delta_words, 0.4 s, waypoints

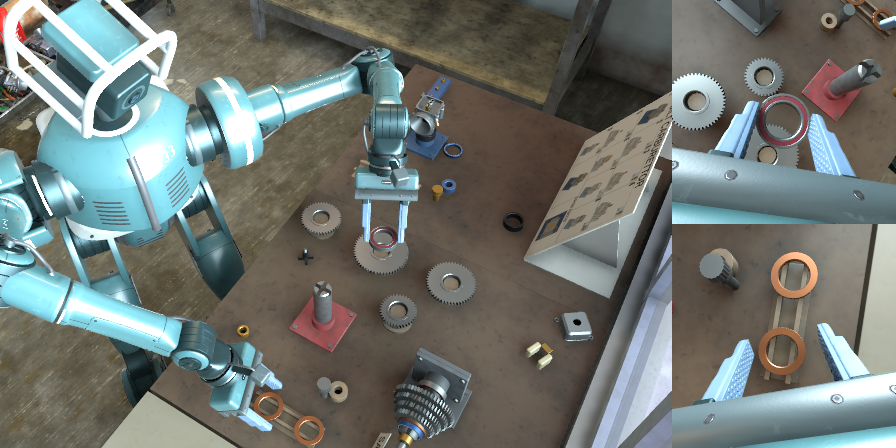R -113 1131 474, 50 86 -9, -18 0 -98, 66. L 91 1001 746, -2 84 -54, -100 1 5, 51. Base. Camera 1172, 0 79 61, 100 0 0

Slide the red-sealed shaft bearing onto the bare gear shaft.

L left 112 down 17 near 86 cw 4 tipleft 1 close 9
